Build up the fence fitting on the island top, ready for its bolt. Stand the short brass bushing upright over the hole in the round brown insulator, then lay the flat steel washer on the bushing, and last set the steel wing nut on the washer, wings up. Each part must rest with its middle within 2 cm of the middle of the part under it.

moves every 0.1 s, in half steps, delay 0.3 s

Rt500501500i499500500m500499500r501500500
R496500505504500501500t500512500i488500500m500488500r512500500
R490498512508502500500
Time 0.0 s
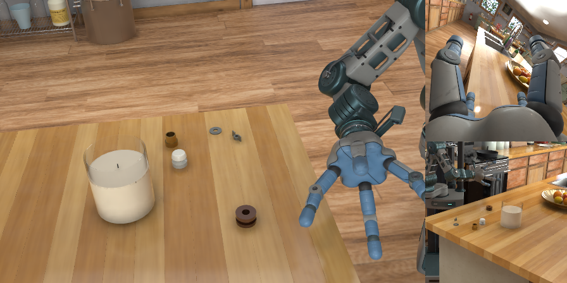C536 R547636386489507401403523512160t500407658i593500658m500593658r407500658e589589475

R480498527516506501500t500511499i489500499m500489499r511500499
R468498545527510501500t500511499i490500499m500490499r510500499
R457500563533514501500t500512500i489500500m500489500r511500500
R448500572535516502500t500512500i488500500m500488500r512500500
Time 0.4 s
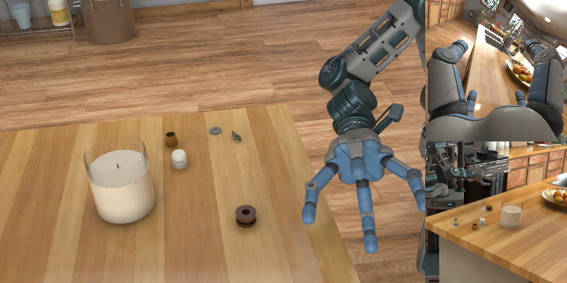C536 R545636389487513402404522515143t500419658i581500658m500581658r419500658e593587476

R444502578535516502500t500513500i488500500m500488500r512500500
R444504578535516502500t500512500i488500500m500488500r512500500
R444506578534516504500t500512500i488500500m500488500r512500500
R445506576534516506500t500512500i488500500m500488500r512500500
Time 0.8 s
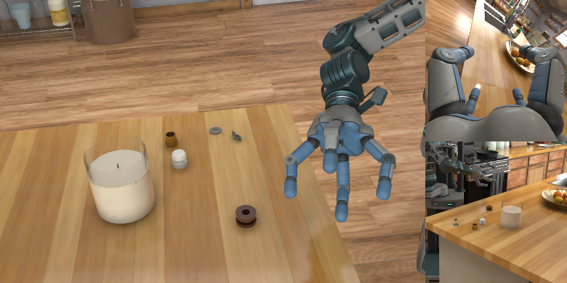C536 R533637406476538411406514532111t500436657i567500658m500567658r433500658e603585480

R445508576534518506500t500512500i488500500m500488500r512500500
R445508576534518506500t500512500i488500500m500488500r512500500
R445510576532518505500t500512500i488500500m500488500r512500500
R445512576532518505500t500512500i488500500m500488500r512500500
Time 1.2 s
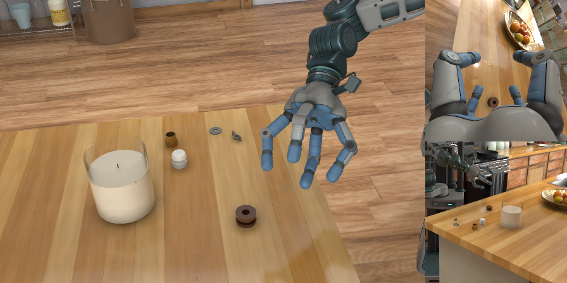C536 R522639420466555424410504543086t500450657i554500658m500554658r446500658e606584480

R445514576533520507500t500510500i488500500m500488500r512500500
R447514574533520507500t500505500i489500500m500489500r512500500
R445514574531520509500t500503500i494500500m500494500r506500500
R445516576530520511500t500501500i499500500m500499500r501500500
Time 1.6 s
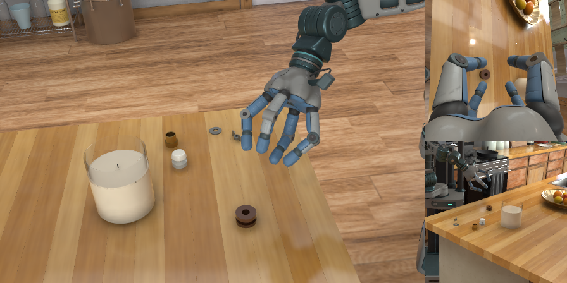C536 R509642439453570446418487555054t500465657i539500658m500539658r461500658e607584480

R445518574532520511500t500506499i494500498m500493498r506500498
R446520572532520511500t500501500i498500500m500498500r502500500
R446522572530520511500t500503499i493500498m500493498r507500498
R444524573530520513500t500498501i500500501m500501501r499500501
